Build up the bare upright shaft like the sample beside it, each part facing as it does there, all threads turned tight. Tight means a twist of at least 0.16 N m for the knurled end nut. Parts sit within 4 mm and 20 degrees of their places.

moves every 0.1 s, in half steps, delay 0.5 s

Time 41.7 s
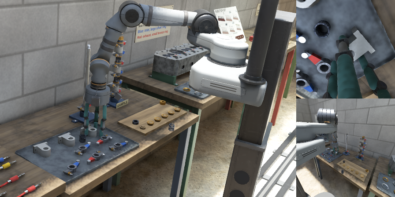C522 R467694631500600500414500551056e492567635

hold
hold
R500496500
R500474500500500500506
R500446502
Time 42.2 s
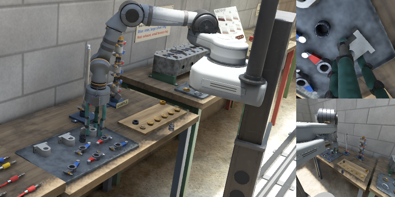C522 R467694631500600500414500551044e492567635

R499422508
R497408514
R494400523
R493396529500502498500
R495396532
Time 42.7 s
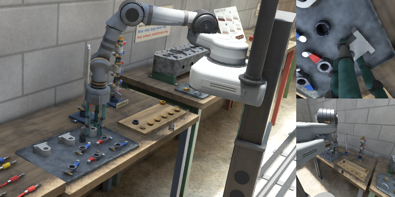C522 R467692631500600500414500551043e492565635

R493396531500502500500
R493396531500502500500
R493396531
R493396531500502498500
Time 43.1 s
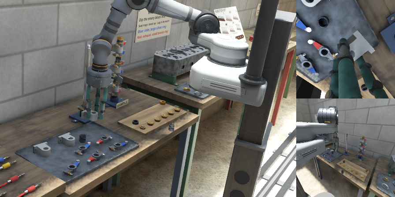C522 R466673634499600500414499551043e497548638

R493396531
R493396531502502500500
R491396529
R493396531500502500500
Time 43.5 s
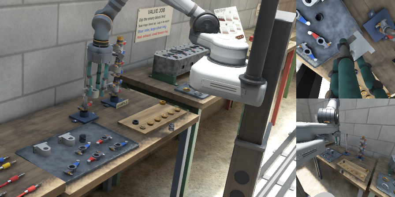C522 R465650641499600500415500553043e504532644

R491398533500502500500
R484404541
R477414550502502498500
R463436567
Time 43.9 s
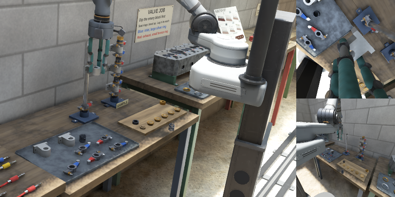C522 R463624649500600500416500554043e514518648

R452460579502502500500
R454480574
R464492555
R481496528
